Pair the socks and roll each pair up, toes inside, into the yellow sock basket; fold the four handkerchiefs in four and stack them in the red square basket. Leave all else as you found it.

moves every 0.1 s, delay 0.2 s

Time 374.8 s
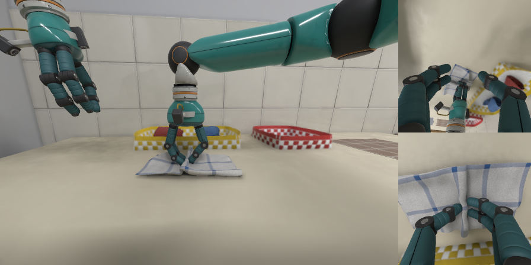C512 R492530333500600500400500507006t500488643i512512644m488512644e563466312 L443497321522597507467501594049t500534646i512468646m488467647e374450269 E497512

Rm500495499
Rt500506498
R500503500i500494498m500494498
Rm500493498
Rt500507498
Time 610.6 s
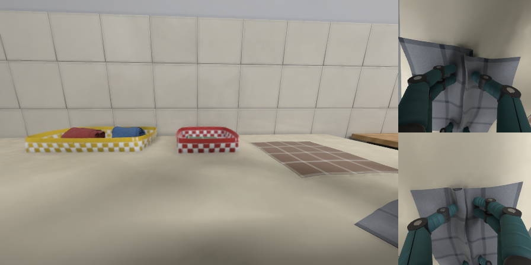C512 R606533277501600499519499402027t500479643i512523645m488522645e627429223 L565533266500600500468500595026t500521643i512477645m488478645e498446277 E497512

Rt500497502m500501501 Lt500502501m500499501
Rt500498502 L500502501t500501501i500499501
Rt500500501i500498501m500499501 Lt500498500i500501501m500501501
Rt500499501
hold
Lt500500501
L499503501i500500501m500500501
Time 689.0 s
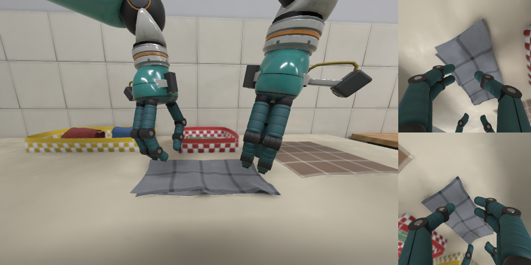C512 R522519301488599510449503414035t500473646i512525647m488525647e601440291 L483521314513599497551496586035t500527645i512475646m488475647e406442293 E497512

R493497503498513500500i500502500 L507496515499515501500i500498500m500498500
R493497503499513500500t500497500i500503500m500502500 L508496514499514501500t500502500i500497500m500497500
R492498503499513501500 L508498513498514501500m500498500
R492499503498513501500t500498500i500502500m500502500 L508499512499514500500t500502500i500498500m500498500
R491501503499514501500 L508501510500514500500
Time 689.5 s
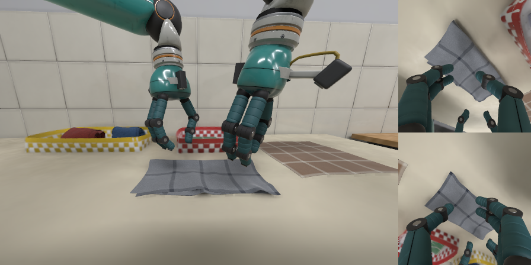C512 R518517302489599510430500429040t500471646i512528647m488528647e596437293 L487518321510599491572499569040t500529646i512472647m488472647e414445297 E497512

R489502503500514500500t500498500i500502500m500502500 L508502509500514500500t500502500i500498500m500498500
R488503503500514500500 L509504507500514500500t500502500e516502505
R488504503500514500500t500498500i500502500m500502500 L510505506500514500500t500502500i500498500m500498500e514503504
R488505503500515499500i500502500e481496507 L510505505501514500500t500502500i500498500m500498500
R487506503500515499500t500498500i500502500m500503500 L509506505501513500500t500502500i500498500m500498500
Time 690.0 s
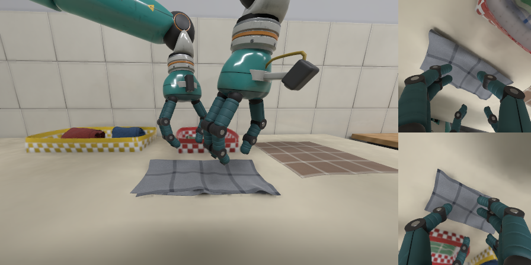C512 R513518304491599511414498449045t500468646i512530647m488530647e590437296 L491520326507599488588500548045t500532646i512470647m488470647e421448300 E497512

R486505503500514500500i500502500 L509505505501513500500t500502500i500498500m500498500
R488506503500514500500t500498500i500502500 L510506505500514500500t500502500i500498500m500498500
R489506503501514500500 L510506505500514500500
R488506503501515500500t500498500i500502500m500502500 L509506504500513500500t500502500i500498500m500498500
R489506503500515499500 L508506504501513500500
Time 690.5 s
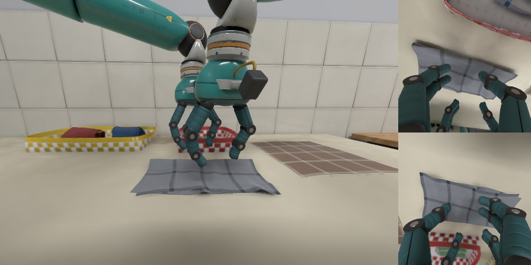C512 R506520306496599513403499475050t500466646i512533647m488533647e580436300 L496522329504599487597500524050t500534645i512467646m488467647e429451302 E497512

R491507502500513499500 L507507504501513500500
R493508501500508500500 L505508503500508500500
R495509501 L504509501
R498509501 L502510501
R499509500e496501501 L501510501501500500500
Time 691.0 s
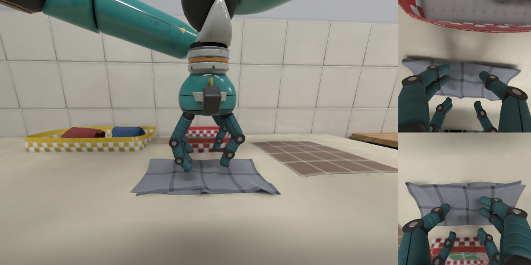C512 R502524307500599513400500496053t500465646i512534647m488534647e571438303 L500526331501599487600500505053t500536645i512466646m488466647e435455303 E497512

R499510500 L500510500
R500510500 L500509499
R500506500 L500506500
hold
R500500500
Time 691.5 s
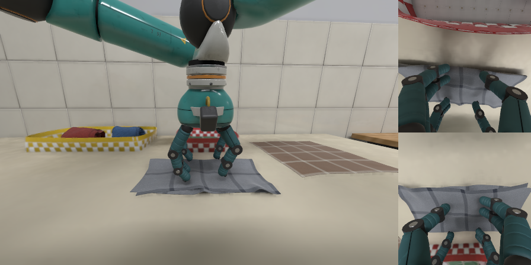C512 R501529307499599513400500496053t500465646i512534647m488535647e569440304 L500531331501599487600500505053t500536645i512466646m488466647e436457304 E497512

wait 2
R500501499 L500501498499500500500
R501501497501500500500 L500501496
R501501496 L501501495499500500500
R501501497 L501501496
R500503499 L500502497
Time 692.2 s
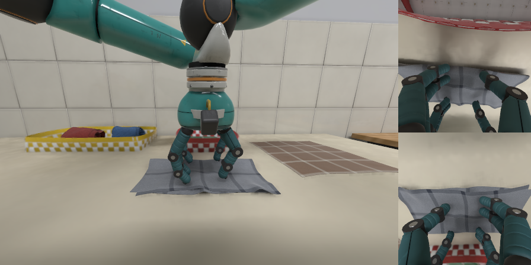C512 R501530307499599514400500495053t500465646i512534647m488535647e569441305 L500532330501599486600500505053t500536645i512466646m488466647e436458304 E497512

R500504500500499500500 L500503499
R500504500 L500504500
R500504500 L500504500
R500504500 L500504500
R500499500 L500500500
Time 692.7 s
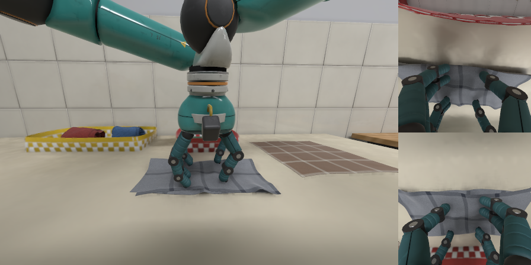C512 R501531306499599514400500495053t500465646i512534647m488535647e569441305 L501533329501599486600500505053t500536645i512466646m488466647e435459304 E497512

Ri500501500 Li500499501
hold
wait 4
R500501500 L500502500
R500503500
R500504501 L500503500i500499500
